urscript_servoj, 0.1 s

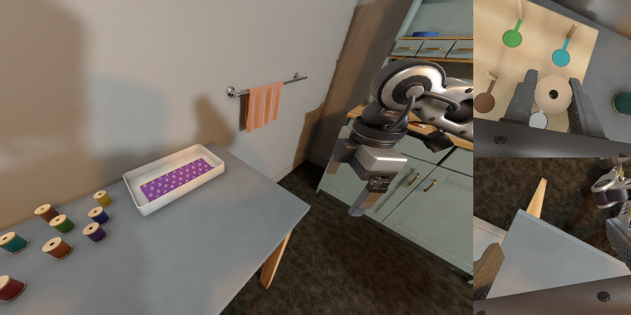R joints 83 70 -63 127 -80 107 -19, 330 -275 162, 0 0 -100, -97 23 0, 108. L joints 102 119 -110 123 -132 64 61, 299 577 58, 41 44 -80, 73 -68 1, 31. Torso joints 334. Base. Camera 126 -12 422, 79 -11 -60, -14 -99 0
servoj([1.4468, 1.2239, -1.1071, 2.2148, -1.3885, 1.8747, -0.3341]) # right
rq_move(5) # right
servoj([1.7815, 2.0775, -1.9267, 2.1389, -2.3002, 1.1146, 1.0656]) # left
rq_move(184) # left
set_torso([0.334])
set_base([0.000, 0.000, 0.0000])

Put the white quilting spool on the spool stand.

servoj([1.7769, 2.0746, -1.9462, 2.1343, -2.3167, 1.0961, 1.0798]) # left
rq_move(192) # left
set_base([0.000, 0.000, -0.0001])
